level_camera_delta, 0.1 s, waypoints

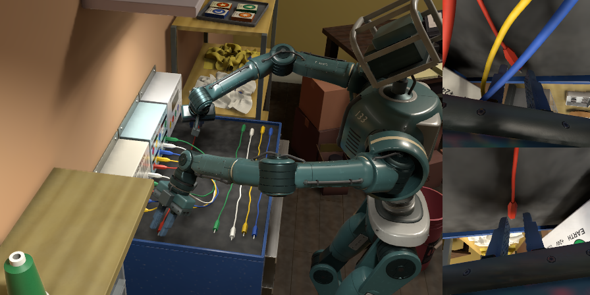R -63 1047 1643, -9 81 58, -99 0 -16, 22. L -145 1060 1123, -43 83 -36, 72 7 -69, 28. Base. Camera 1082, 1 57 82, 100 -3 0

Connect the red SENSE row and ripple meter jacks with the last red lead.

R502508502499499500500 L502497505499500501501 B500500500
